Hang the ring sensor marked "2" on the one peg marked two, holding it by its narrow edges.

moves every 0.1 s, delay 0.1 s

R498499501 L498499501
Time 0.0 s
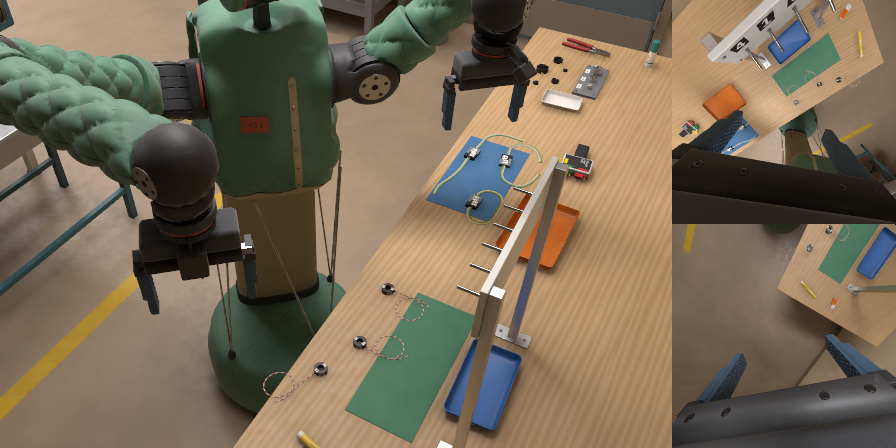C544 R459665382500600500598500521110e368631469 L563669485500600500402500479110e616615601

R499502504 L497498502
R502507507500500500494
R508515512500499500500
R512523518500498500494
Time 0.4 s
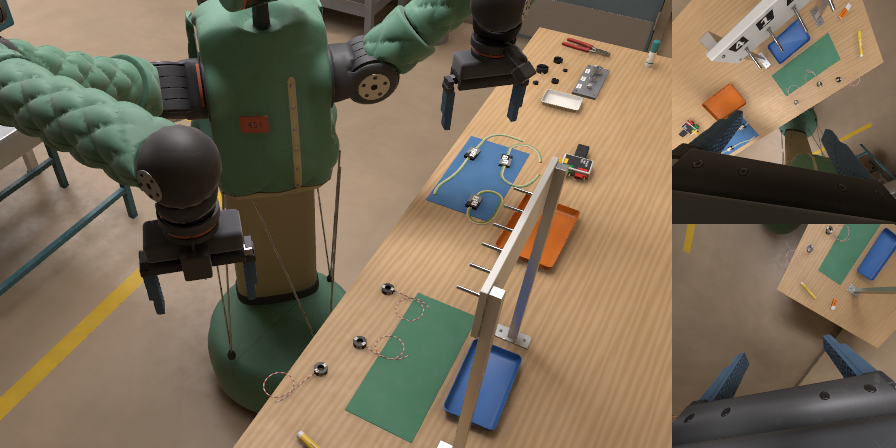C544 R460668384500600500598500521104e367631469 L563669486500600500402500479110e616615601

R516532524500497500500e499509494
R519540529500494499494e499510493
R521544532500491499500e501513491
R522546533500489500493e503515489
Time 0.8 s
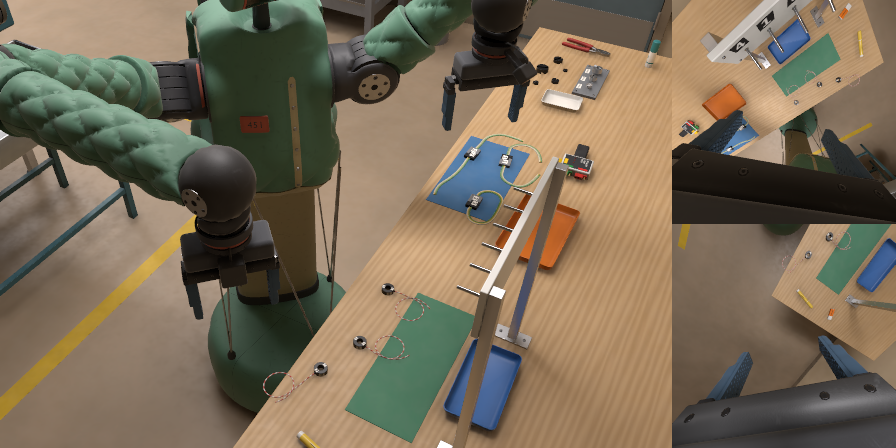C544 R469685395500600500596500530092e364634468 L563669486500600500402500479110e616615601

R524548535500487500500e506517487
R523546534500486499494e508516487
R523547534501486499500e510518486 L499499501
R523547534501486500493e514518485
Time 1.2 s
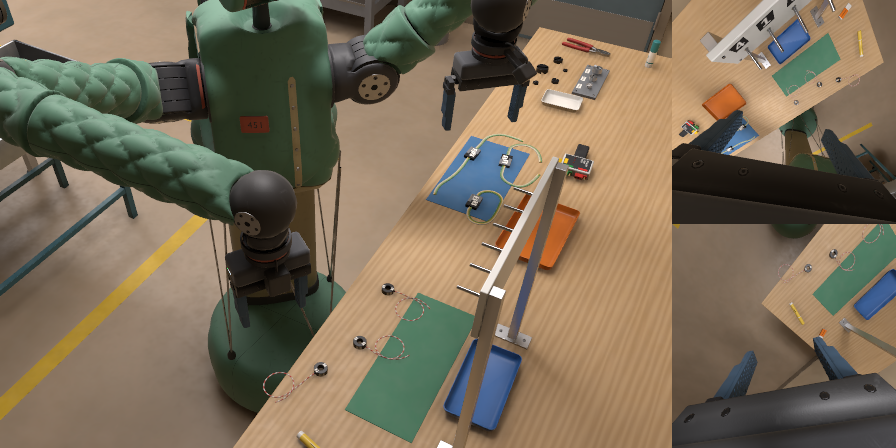C544 R479705409500600500588500547079e365639464 L563669485500600500402500479110e616615601

R524548535500486500500e517519484
R523547534500486499494e518518485
R523547535500486499500
R523547534500487500493
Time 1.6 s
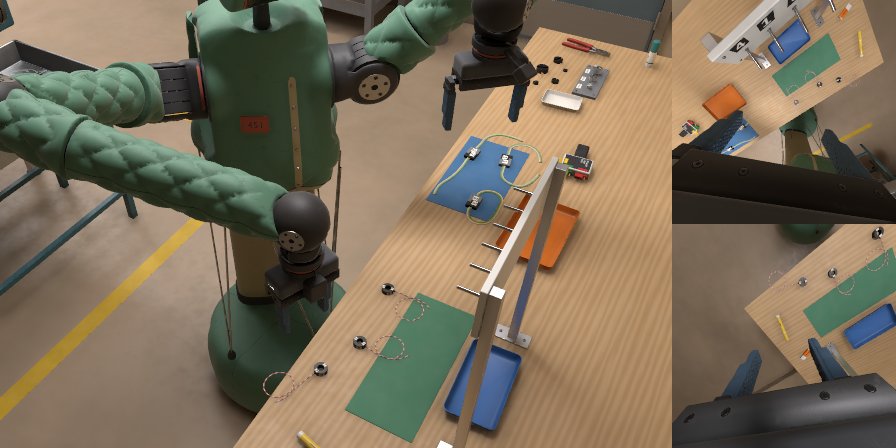C544 R489723421500600500578500562066e369644460 L563669486500600500402500479110e616615601

R523547534500487500500e526521484
R523547534501486500494e528520485
R523547534500486499500e530522485
R523546534500486499494e531524485
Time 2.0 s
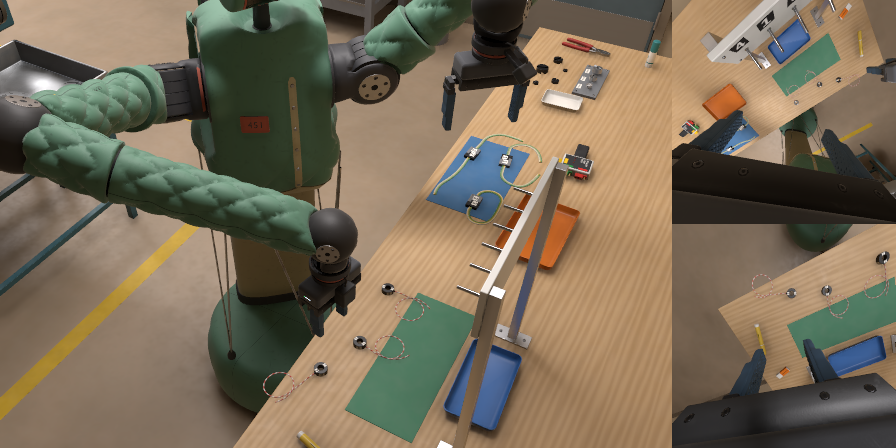C544 R501746436500600500562500578053e381652454 L563669485500600500402500479110e616615601

R523547535500487500500e534526485
R523546533500488500500e535527486
R523547534500489499500e538527488
R524548534500491499500e541527490
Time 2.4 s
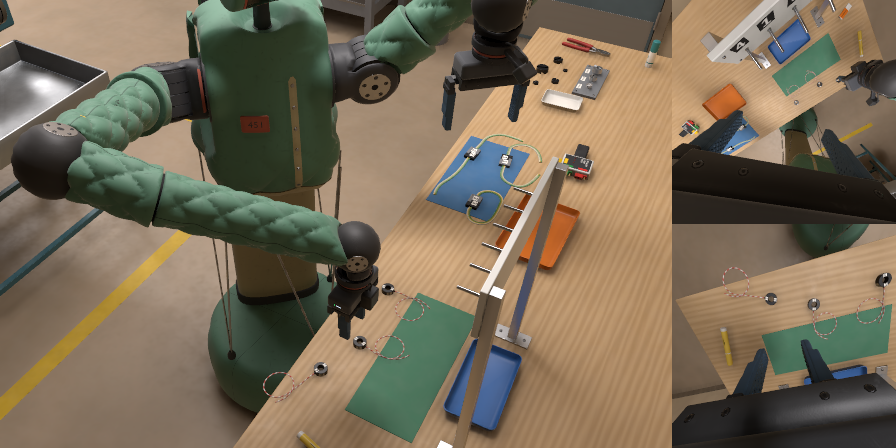C544 R510764448499600500549500587047e391659449 L563669486500600500402500479110e616615601

R524547534500495500500e543527491
R522544533500498500497e542527493
R520540530500499499497e538526495
R515533524e532524497
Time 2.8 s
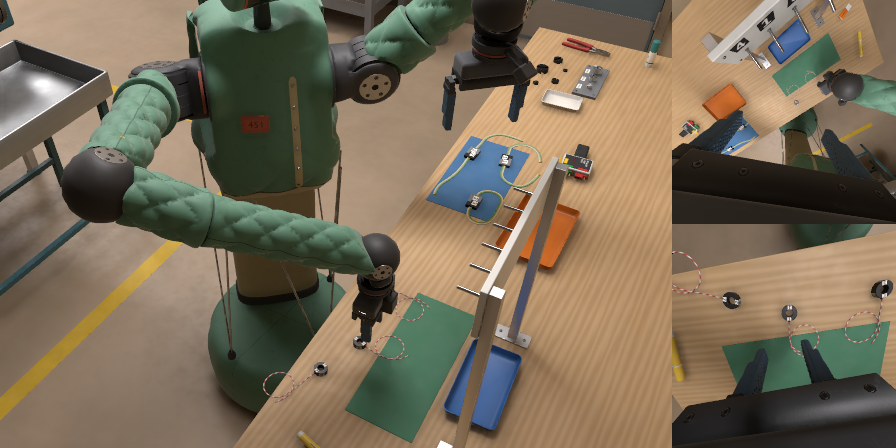C544 R520784462499600500543500590046e408668446 L563669486500600500402500479110e616615601

R511523518
R507516513
R504508507
hold
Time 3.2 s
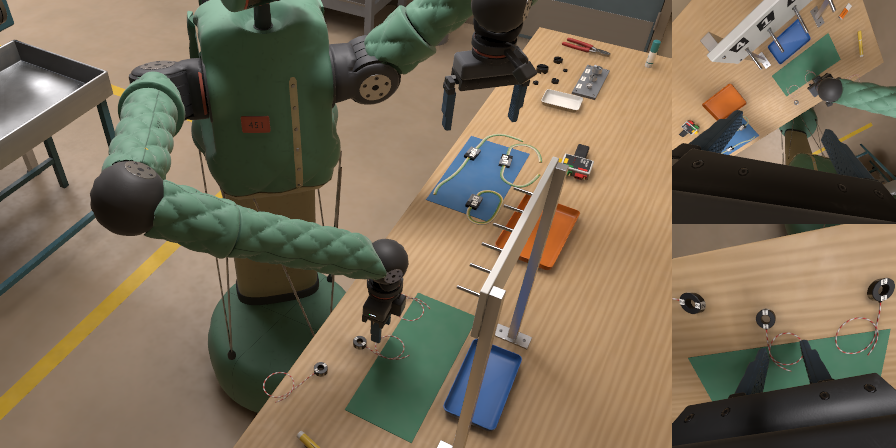C544 R525794469500600500543500590044e418675445 L563669486500600500402500479110e616615601

R499499501
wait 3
R499498501
R498497501
hold
R498498501
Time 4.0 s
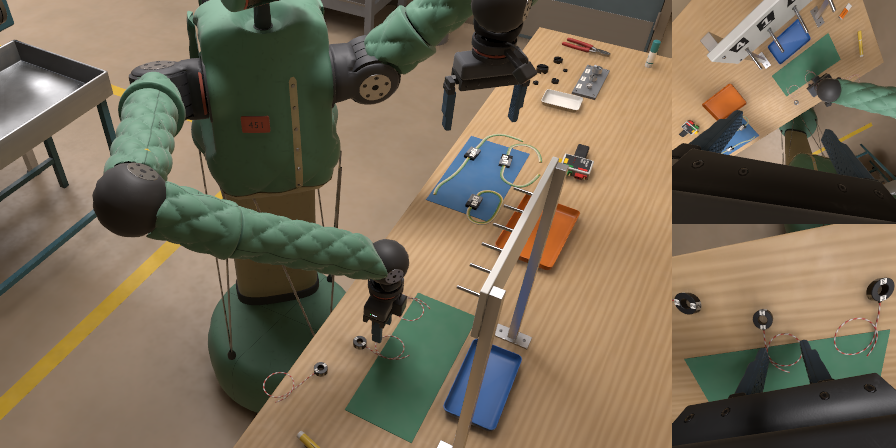C544 R525794469500600500543500590044e418675445 L563669486500600500402500479110e616615601

hold
hold
R497499500500504500500
R494499498500508500500
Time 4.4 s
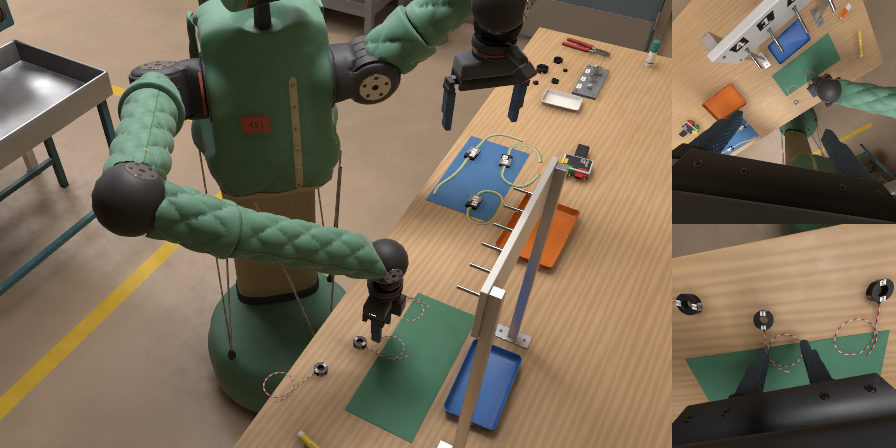C544 R525794469500600500544500590044e418675445 L563669486500600500402500479110e616615601

R491500496500514500500
R488500494500520500500e494500499
R485500492500526500500e491498499
R483500491500529500500e490498499
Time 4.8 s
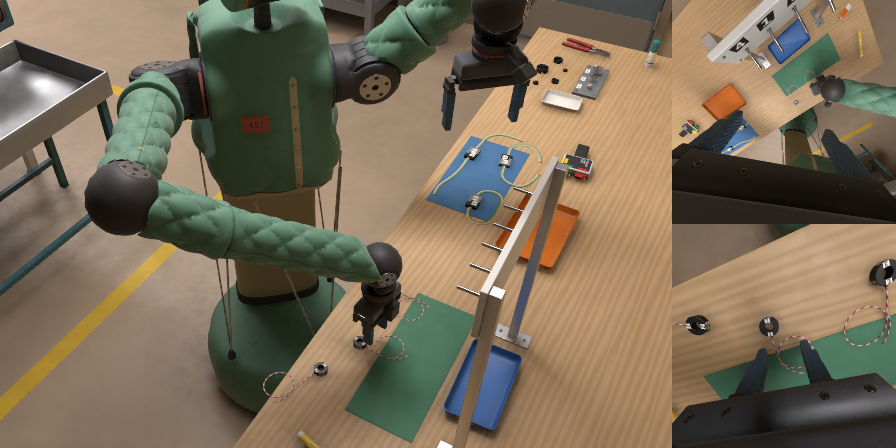C544 R521794467500600500563500578044e416674445 L563669485500600500402500479110e616615601

R482501491500531500500e489499499
R482501490500532500500e488499499
R482501490500532500500e488500499
R482501491500531500500e489500499
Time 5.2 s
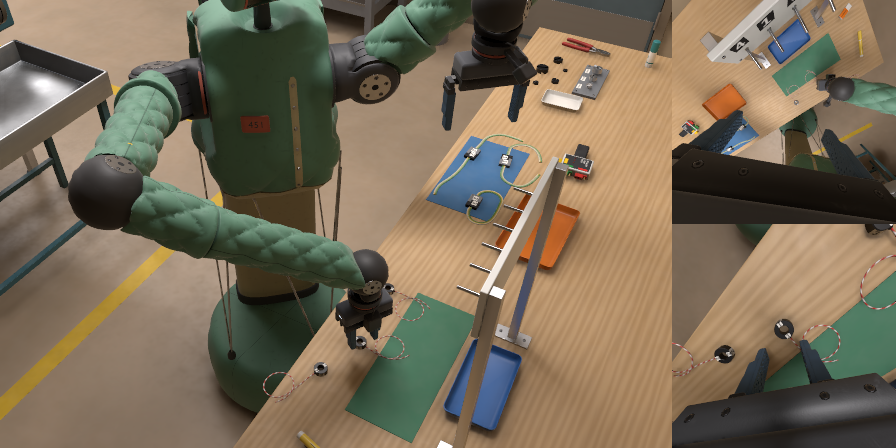C544 R513795462500600500593500537044e409671445 L563669486500600500402500479110e616615601

R481501491500531500500e487500499
R482501491500531500500e490498500
R481501490500532500500e490499500
R482500490500531500500
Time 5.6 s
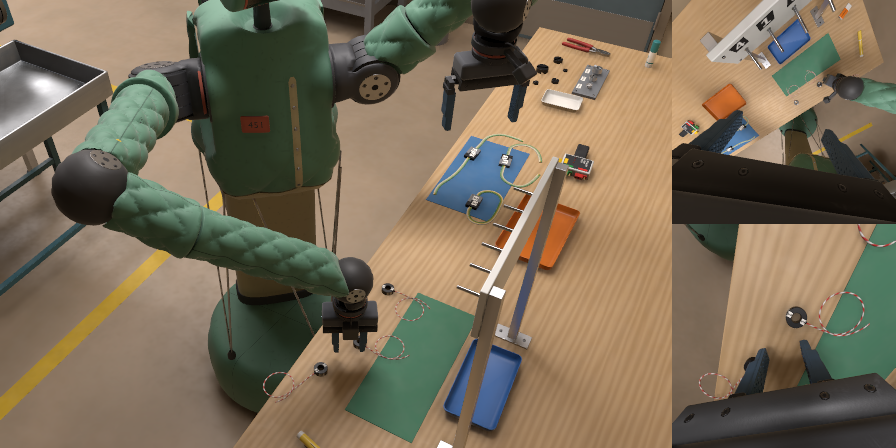C544 R507796458500600500600500498044e404669446 L563669486500600500402500479110e616615601

R481501490500531500500
R482501491500531500500
R482501491499531500500e492498501
R483501492499530500500e486508498
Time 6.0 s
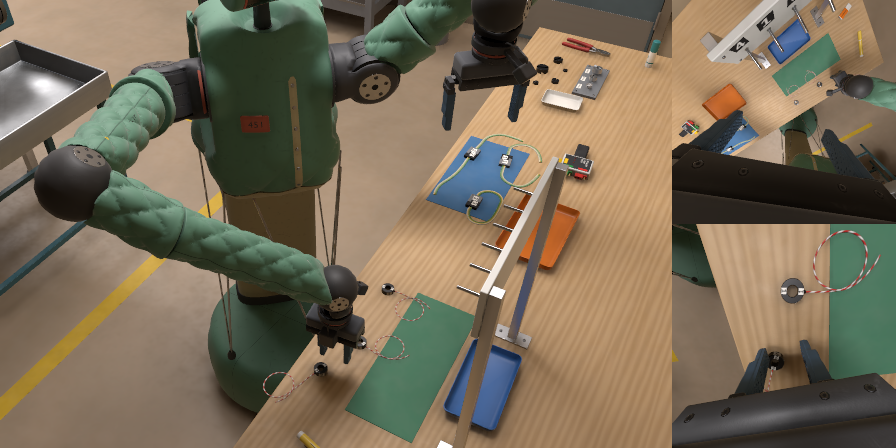C544 R499797454500600500589500454044e398667446 L563669485500600500402500479110e616615601

R485500493500526500500e480520495
R486501493501523500500e482518495
R490500494500516500500e493508498
R494500497499511500500e499503499
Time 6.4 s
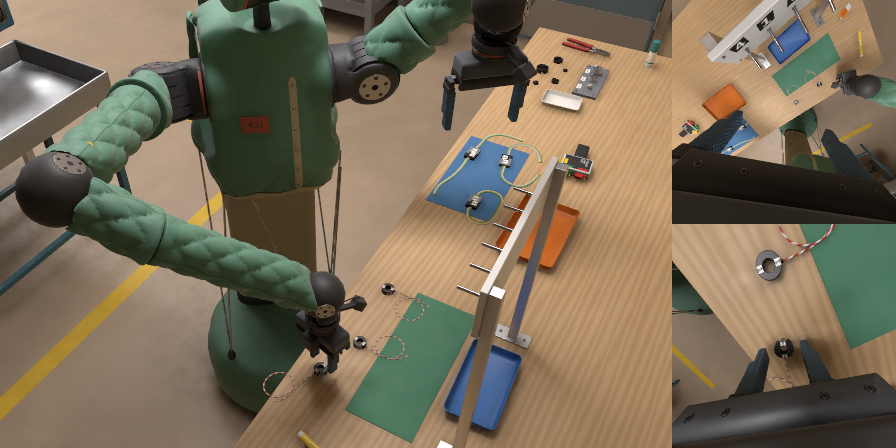C544 R494798451500600501566500425044e390670446 L563669485500600500402500479110e616615601

Re502504499
hold
R498498501
hold
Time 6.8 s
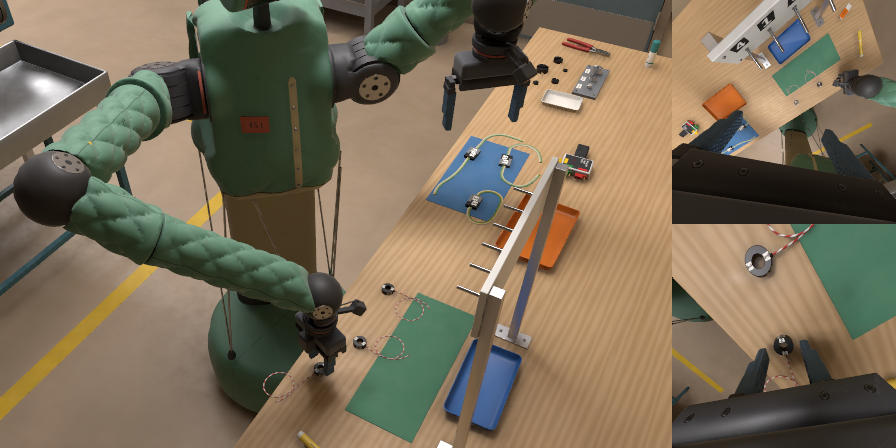C544 R493798450500600500561500421044e389670446 L563669486500600500402500479110e616615601

hold
hold
R500505501
R499511501
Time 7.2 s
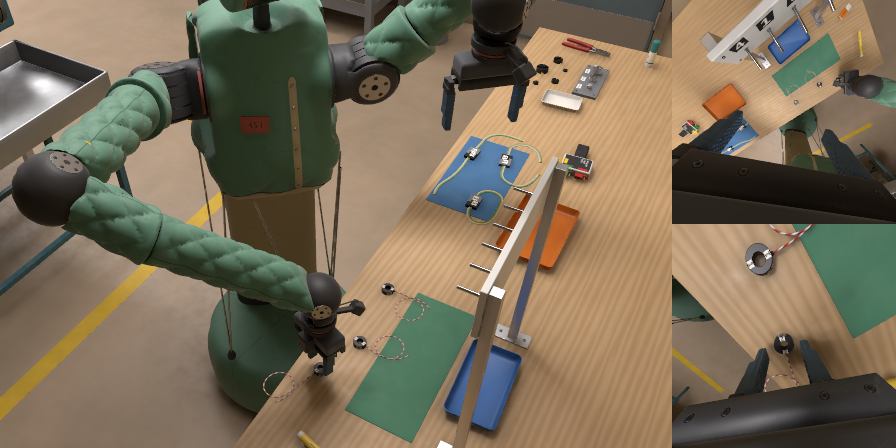C544 R492798450500600500561500421044e389670446 L563669485500600500402500479110e616615601

R499514501501500500500
R499511500
R499506500
hold
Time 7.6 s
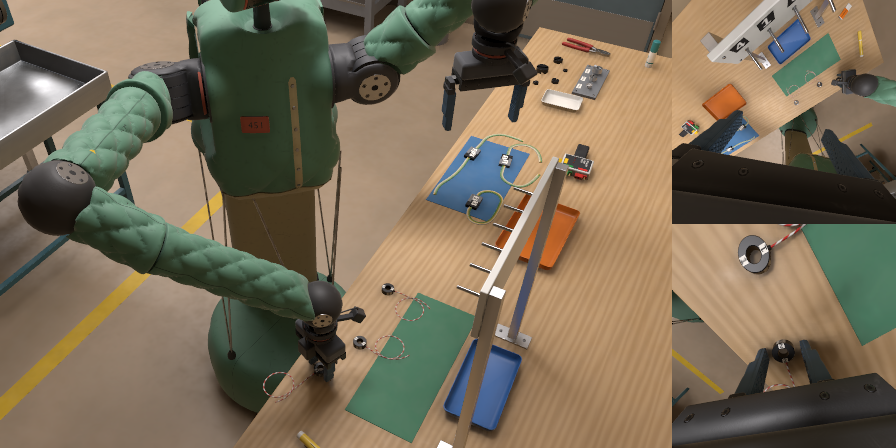C544 R493804450500600501561501421044e390674445 L563669485500600500402500479110e616615601

hold
R499499502499500500460
R499499501500500500460
R499499501500500500460
